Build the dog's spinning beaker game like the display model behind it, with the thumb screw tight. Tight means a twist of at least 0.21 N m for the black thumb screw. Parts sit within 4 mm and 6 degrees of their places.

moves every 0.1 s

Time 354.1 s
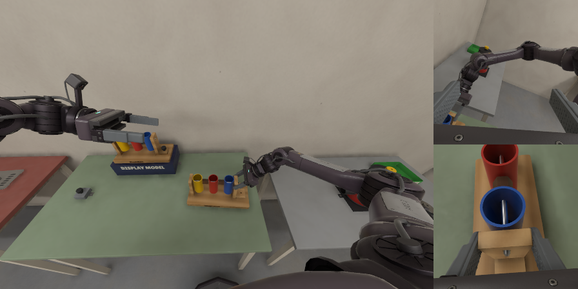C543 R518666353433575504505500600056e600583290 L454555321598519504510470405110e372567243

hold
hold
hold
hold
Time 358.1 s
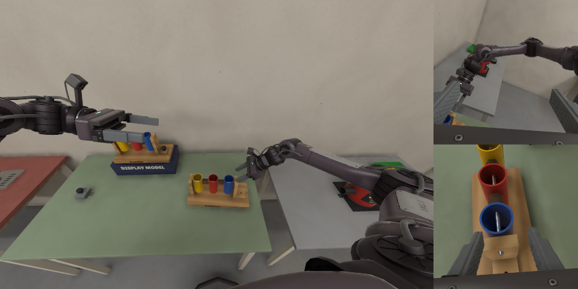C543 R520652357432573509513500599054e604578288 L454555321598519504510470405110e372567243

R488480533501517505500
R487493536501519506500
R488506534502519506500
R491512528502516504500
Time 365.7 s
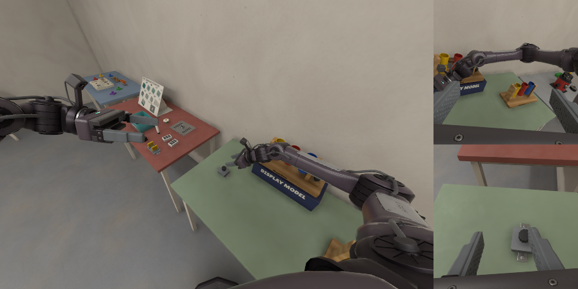C543 R513654380439568541556501583054e597586291 L454555321598519504510470405110e372567243

R497518508494519492500
R497520509493521491500
R497521508491522491500
R497521508490522492500
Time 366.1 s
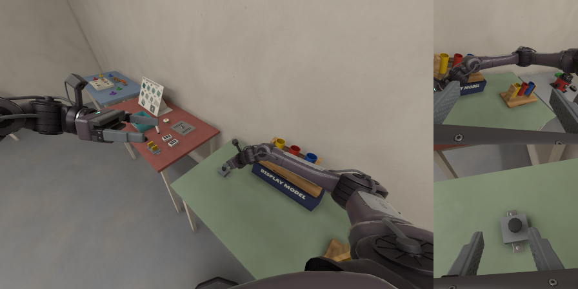C543 R511663384462579547578500562054e588591296 L454555321598519504510470405110e372567243

R497521508490522493500
R497520507490522494500
R497518506490520495500
R497515504491517497500
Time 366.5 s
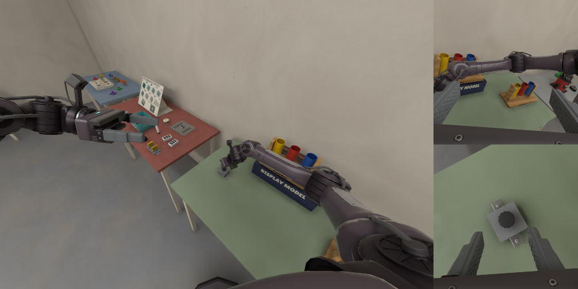C543 R510673388484589543594500534054e572595302 L455555321598519504510470405110e372567243

R498510502494512498500
R500506500496507498500
hold
hold
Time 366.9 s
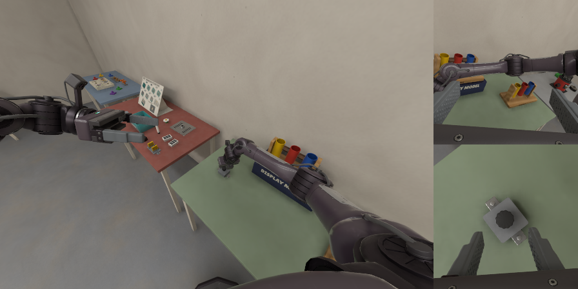C543 R510676388492592538598500522054e565596304 L455555320598519504510470405110e372567243

R501499499
hold
hold
hold
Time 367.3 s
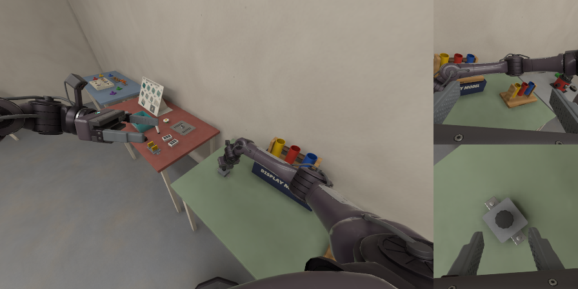C543 R510676389492592538598500522054e565596304 L454555321598519504510470405110e372567243

hold
hold
hold
hold
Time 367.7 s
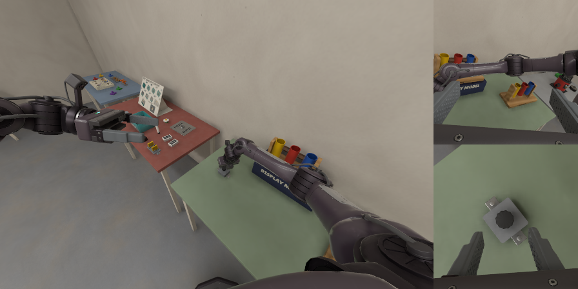C543 R509676389492592538598500522054e565596304 L455555321598519504510470405110e372567243

hold
hold
hold
hold
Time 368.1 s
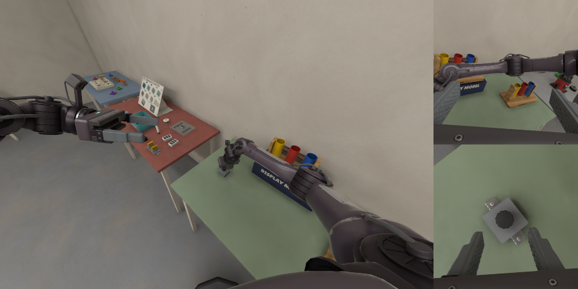C543 R510676389492592538597500522054e565596304 L455555321598519504510470405110e372567243

hold
hold
hold
hold
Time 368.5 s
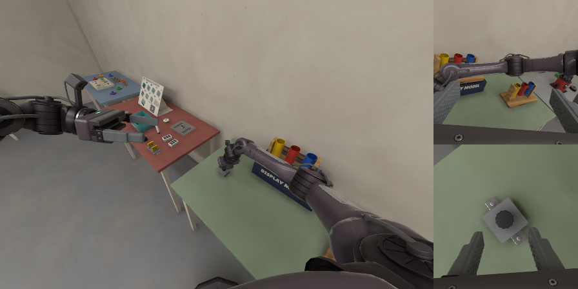C543 R510676389492592538598500522054e565596304 L455555321598519504510470405110e372567243

hold
hold
hold
R500503500
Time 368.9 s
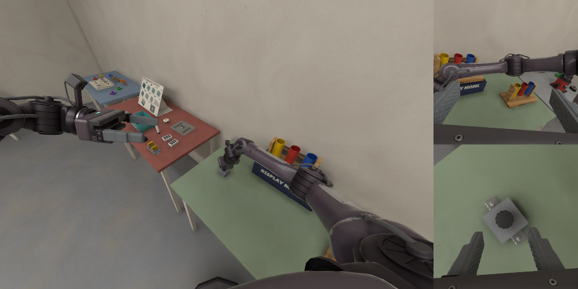C543 R510676389492592538598500522054e565596304 L455555321598519504510470405110e372567243

R500508502500500500490
R499516504
R498522506
R498521506
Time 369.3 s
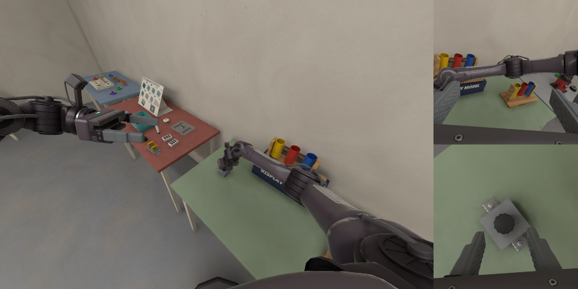C543 R509683391492592538598500522044e559597305 L454555321598519504510470405110e372567243

R498517506501500501500
R499513504
R500508502
hold
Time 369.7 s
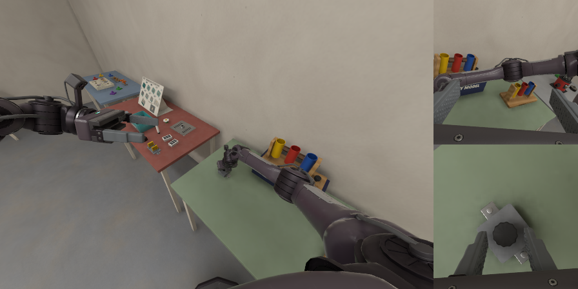C543 R508689393491592538597501522044e553597306 L455555320598519504510470405110e372567243

hold
hold
hold
R501499498500500500479
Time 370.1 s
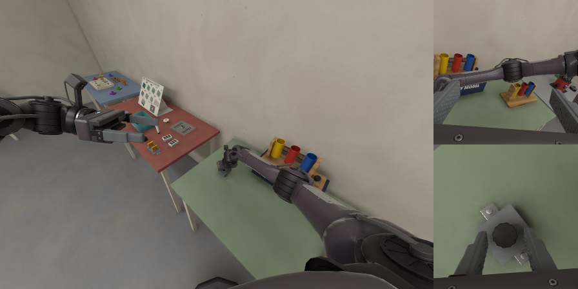C543 R508690393491592538598500522044e553597306 L455555320598519504510470405110e372567243

hold
hold
hold
hold
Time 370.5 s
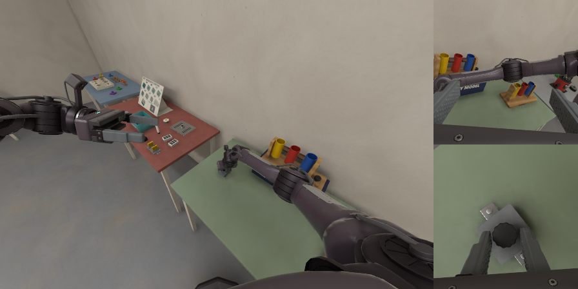C543 R508690393491592538597500522029e553597306 L455555321598519504510470405110e372567243

hold
hold
R501499499500500500492
hold
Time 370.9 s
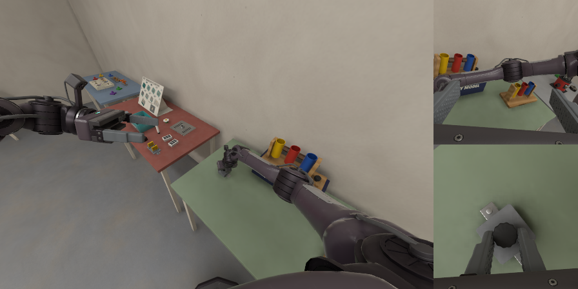C543 R508690394491592538597500522028e552597306 L455555321598519504510470405110e372567243

hold
hold
hold
hold
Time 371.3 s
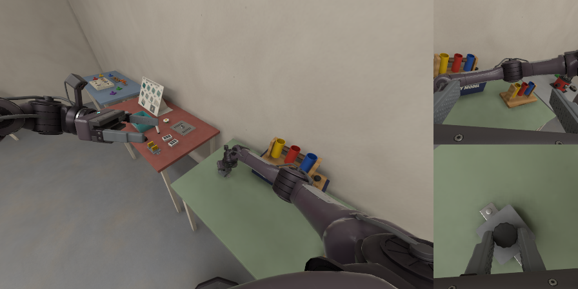C543 R508690394491592538598500522028e552597306 L455555321598519504510470405110e372567243

R501499498
hold
hold
hold
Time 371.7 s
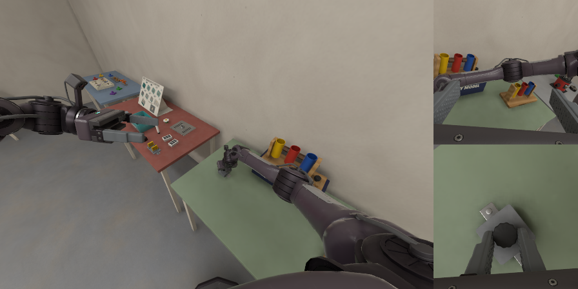C543 R508690394491592538597500522028e552597306 L455555321598519504510470405110e372567243

hold
hold
hold
hold
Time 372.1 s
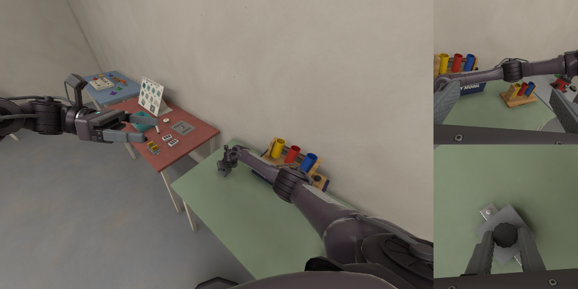C543 R508690394491592538597500522028e553597306 L455555321598519504510470405110e372567243

hold
hold
hold
hold
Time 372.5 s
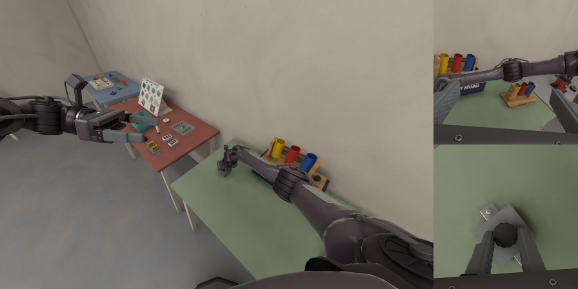C543 R508690394491592538597500522028e553597306 L455555321598519504510470405110e372567243

hold
hold
hold
hold
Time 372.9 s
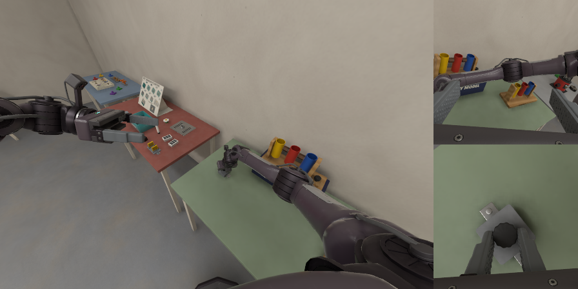C543 R508690394491592538597500522028e553597306 L455555321598519504510470405110e372567243

hold
hold
hold
hold
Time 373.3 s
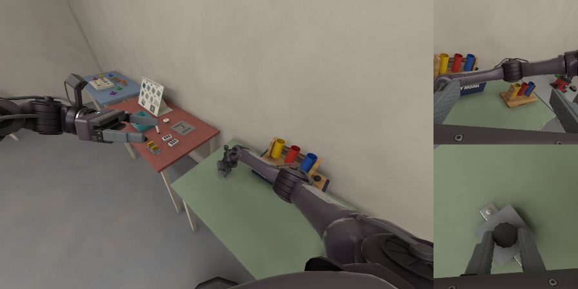C543 R508690394491592538597500522028e553597306 L455555321598519504510470405110e372567243

hold
hold
hold
hold
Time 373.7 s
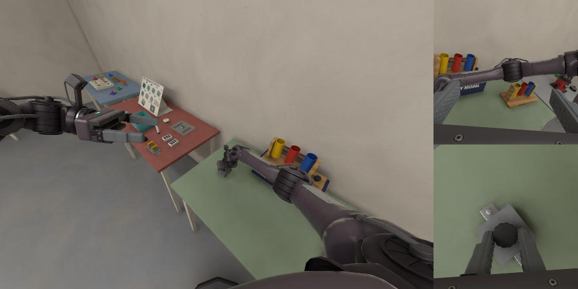C543 R508690394491592538597500522028e553597306 L455555321598519504510470405110e372567243

hold
hold
hold
hold
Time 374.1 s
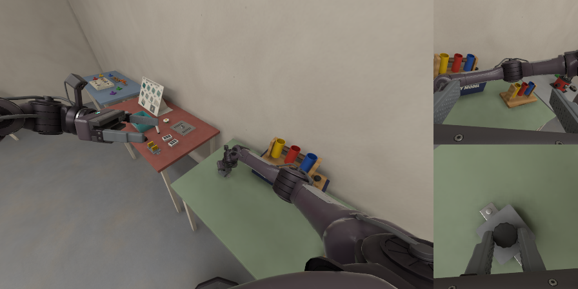C543 R508690394491592538597500522028e553597306 L455555321598519504510470405110e372567243

hold
hold
hold
hold
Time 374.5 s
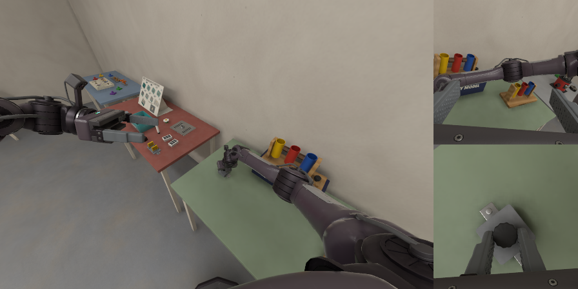C543 R508690394491592538597500522028e553597306 L455555321598519504510470405110e372567243

hold
hold
hold
hold
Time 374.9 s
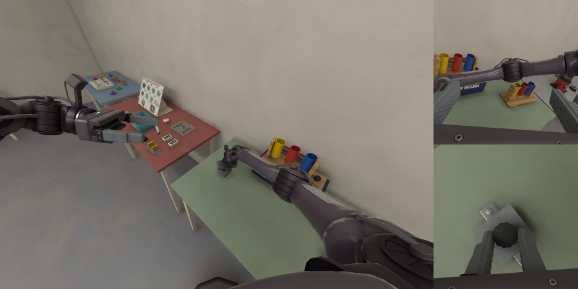C543 R508690394491592538597500522028e553597306 L455555321598519504510470405110e372567243

hold
hold
hold
hold
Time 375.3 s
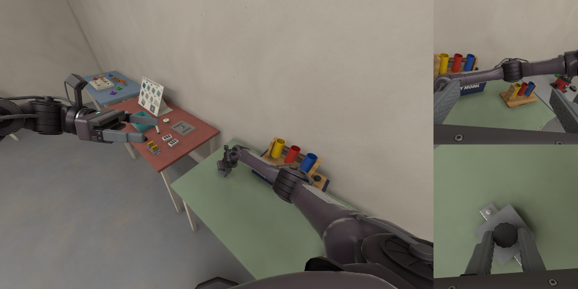C543 R508690394491592538597500522028e553597306 L455555321598519504510470405110e372567243

hold
hold
hold
hold
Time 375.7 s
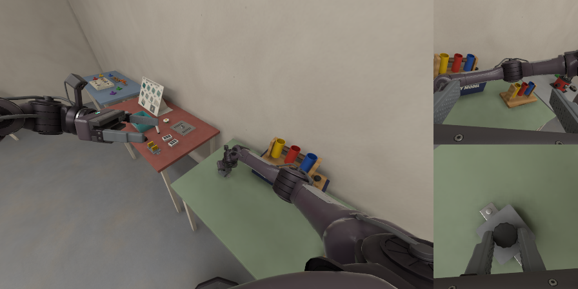C543 R508690394491592538597500522028e553597306 L455555321598519504510470405110e372567243

hold
hold
hold
hold
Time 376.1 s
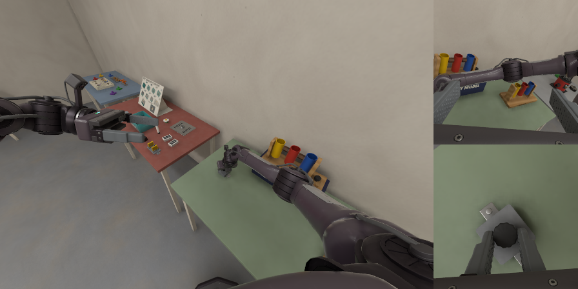C543 R508690394491592538597500522028e553597306 L455555321598519504510470405110e372567243

hold
hold
hold
hold
